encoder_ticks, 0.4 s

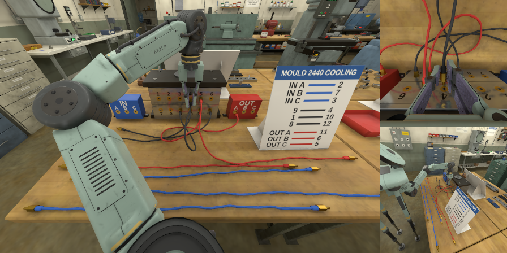R joints -34 116 70 88 -117 -109 -50, 684 -138 137, -1 0 -100, 25 97 0, 14. Torso joints 537. Base. Head -14 41. Camera 238 -21 405, 73 -19 -66, -25 -97 0
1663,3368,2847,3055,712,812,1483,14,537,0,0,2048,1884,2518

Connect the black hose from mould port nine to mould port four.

1670,3361,2855,3049,726,820,1489,0,537,0,0,2048,1884,2516
